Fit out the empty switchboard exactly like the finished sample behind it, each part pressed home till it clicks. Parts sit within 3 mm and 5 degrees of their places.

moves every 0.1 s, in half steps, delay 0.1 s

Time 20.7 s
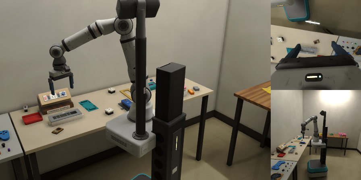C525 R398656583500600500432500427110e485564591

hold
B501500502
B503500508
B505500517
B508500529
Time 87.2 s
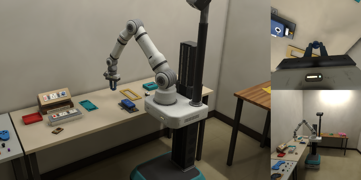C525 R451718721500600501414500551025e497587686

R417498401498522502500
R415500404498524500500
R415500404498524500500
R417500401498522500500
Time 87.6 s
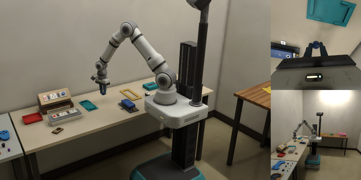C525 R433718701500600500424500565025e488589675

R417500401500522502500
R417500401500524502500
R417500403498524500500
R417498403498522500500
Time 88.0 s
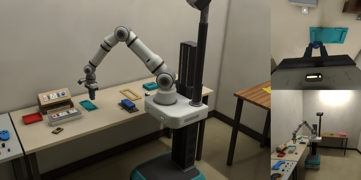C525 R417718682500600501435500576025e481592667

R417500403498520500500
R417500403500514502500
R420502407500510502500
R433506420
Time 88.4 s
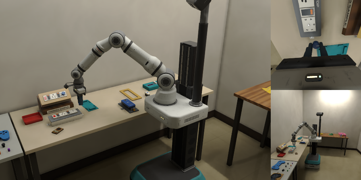C525 R400718661500600501445500583025e472599656

R450512441498502500500
R473508471
R492502492
hold
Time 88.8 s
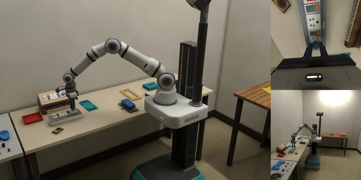C525 R391719651500600500446500584025e466606649

hold
hold
hold
hold
hold
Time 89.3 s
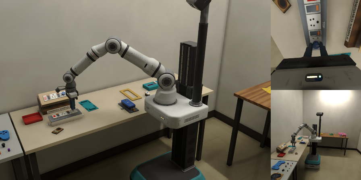C525 R391719651500600500446500584025e466606649

hold
R500506502500502500500
R500512502500504500500
R500514500
R500512500
R500510500
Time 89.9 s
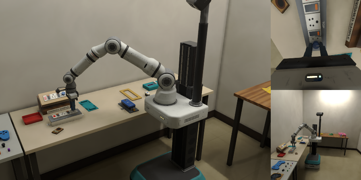C525 R391721651500600500448500585025e466607649

R500508500
R500504500
hold
hold
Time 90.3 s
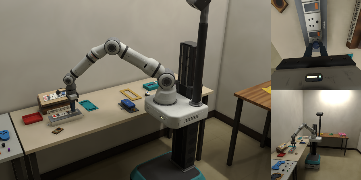C525 R391723651500600500448500585025e465608649

R500510500
R500522502
R500528502
R500538502
R500540502
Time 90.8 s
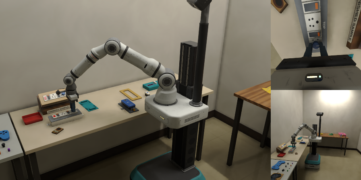C525 R391724651499600499448500585025e464609649

R500536502
R500520502
R500502502
R500500502
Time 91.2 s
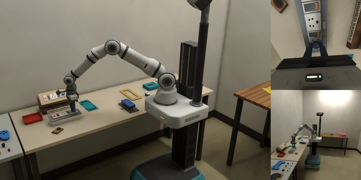C525 R391724651500600499448500585025e465609649

R500498502
hold
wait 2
R500496502
hold
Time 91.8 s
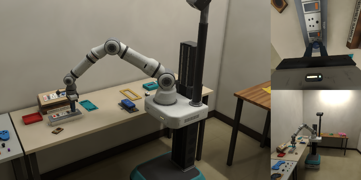C525 R391724651499600500448500585025e465608649

hold
R500496502500500500510
hold
R500496502500500498500
hold
R502488500
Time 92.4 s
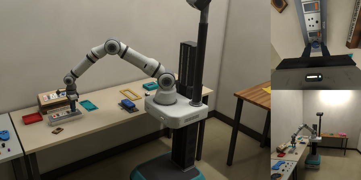C525 R391723651500600500448500585035e465608649

R502468500
R513462512500498500500
R536476533500496500500
R560490559500488500540
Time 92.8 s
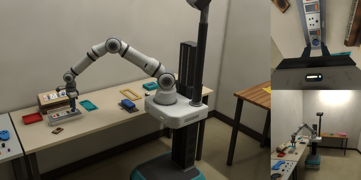C525 R393718653500600500447500585035e469603651

R580496577500474500540
R590498585500462500540
R593498588500454500540
R593500588500452498540
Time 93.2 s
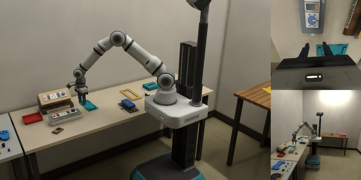C525 R407717667499600500433500575052e475595657

R593500588502452498540
R591500587502452500540
R591500587502452500500
R593500586502452498500
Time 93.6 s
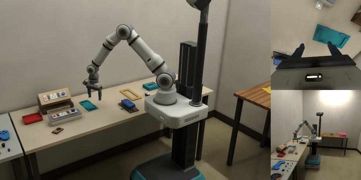C525 R429717688499600500410499543092e488587670

R593500588500450498500
R593500588500450500500
R591500589502452500500
R593500586502452498500
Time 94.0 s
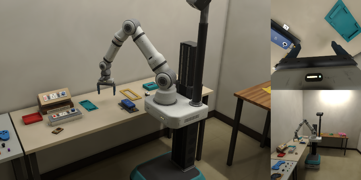C525 R447717704499600499401499512110e495584677

R591500587502450498500
R591500589502450500500
R593500588502452500500
R593502586502456498500
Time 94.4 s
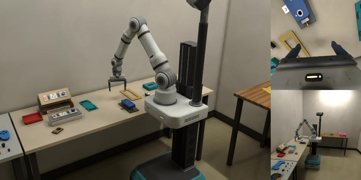C525 R466717723499600500403499477110e506582687

R591508587502460498500
R576522575500470498500
R555536554500484498500
R531534530
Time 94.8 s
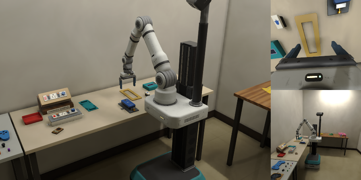C525 R485719740499600499413499450110e515583698

R511516514
R501504504502500500500
hold
R500500498
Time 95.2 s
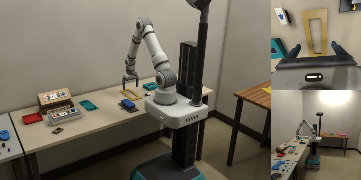C525 R489724744500600500414500448110e515586702

R500516498
R498546498
R496564499500498500500
R495564497
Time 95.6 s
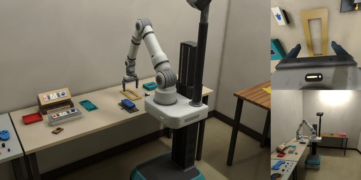C525 R489730744500600500414500448110e512591707

R497544497500498500472
R500520498
R500504500
hold
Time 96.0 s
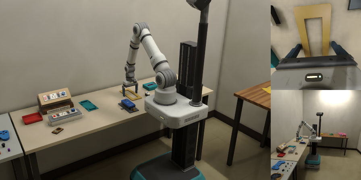C525 R488738744500600500415500447103e510595710

hold
hold
R500480500500500500490
R500448500500500500490
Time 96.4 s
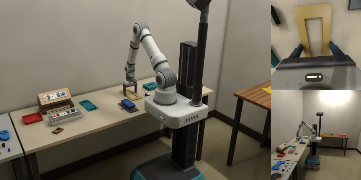C525 R488738744500600500415500447093e510595710

R487422488500502500500
R464412467500506500500
R439428444500516500500
R419458428500528500500
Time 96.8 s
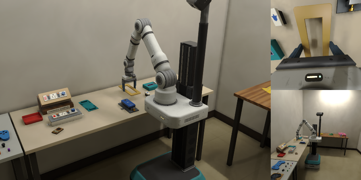C525 R483721739500600500413500450093e512584696

R408482418498536500500
R406494416498540502500
R407498414500542502500
R407502414500544500500
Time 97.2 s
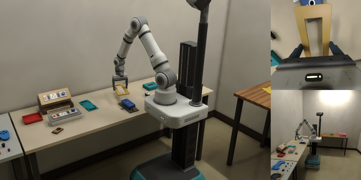C525 R467718724500600500404500471093e505582688

R405502414498544500500
R406500416498544502500
R406500416498544502500
R406500416498544502500
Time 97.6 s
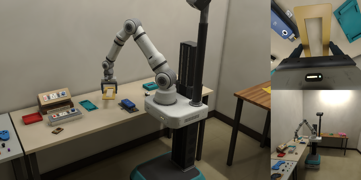C525 R445718704500600500400500507093e492585676

R406500416498542502500
R407500414500542500500
R405500414500544500500
R406502416498544502500
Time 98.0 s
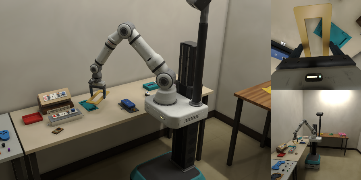C525 R427717688500600500406500534093e485589668

R406500416498544502500
R408498416498544502500
R408500416500544500500
R408500416500544500500
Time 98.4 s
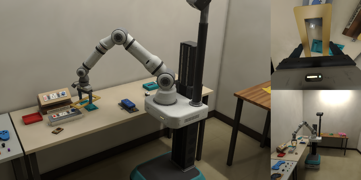C525 R405718667500600500425500566093e472599656

R406500416498538502500
R408502418498530502500
R419506428500522502500
R436512442
